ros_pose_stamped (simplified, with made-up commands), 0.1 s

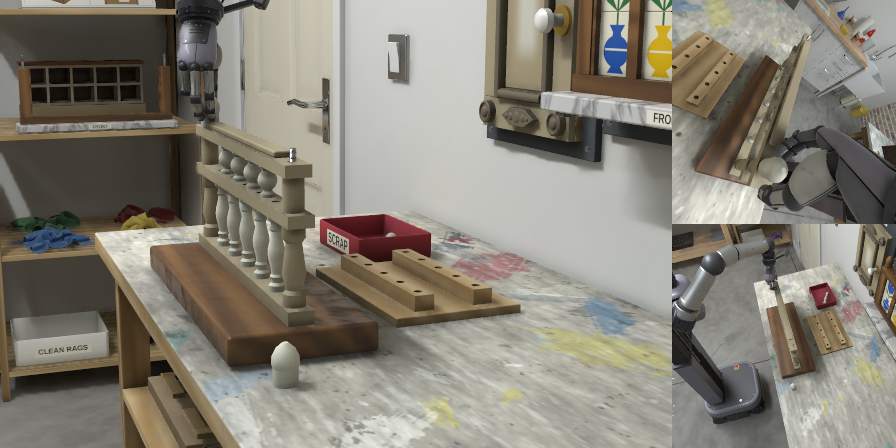R 513 35 239, 13 27 -95, -41 -86 -31, 43, tips 12 12 104, 20 67 105, 5 67 105, -8 34 55. Base. Camera 162 -1399 364, 35 92 -20, 94 -35 0
pose: {position: {x: 0.5132, y: 0.0347, z: 0.2392}, orientation: {x: -0.964, y: 0.217, z: -0.036, w: 0.151}}
gripper: {position: 0.0426}
thumb: {thumb_x: 0.0118, thumb_y: 0.0117, thumb_z: 0.1043}
index: {index_x: 0.0205, index_y: 0.0672, index_z: 0.1052}
middle: {middle_x: 0.0053, middle_y: 0.0667, middle_z: 0.1053}
ring: {ring_x: -0.0082, ring_y: 0.0337, ring_z: 0.0546}
base: {forward: 0.0000, left: 0.0000, turn_left: 0.000}

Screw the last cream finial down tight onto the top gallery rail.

pose: {position: {x: 0.5128, y: 0.0338, z: 0.2555}, orientation: {x: -0.964, y: 0.217, z: -0.036, w: 0.151}}
gripper: {position: 0.0425}
thumb: {thumb_x: 0.0122, thumb_y: 0.0118, thumb_z: 0.1042}
index: {index_x: 0.0203, index_y: 0.0675, index_z: 0.1054}
middle: {middle_x: 0.0057, middle_y: 0.0668, middle_z: 0.1052}
ring: {ring_x: -0.0082, ring_y: 0.0336, ring_z: 0.0553}
base: {forward: 0.0002, left: 0.0000, turn_left: 0.000}
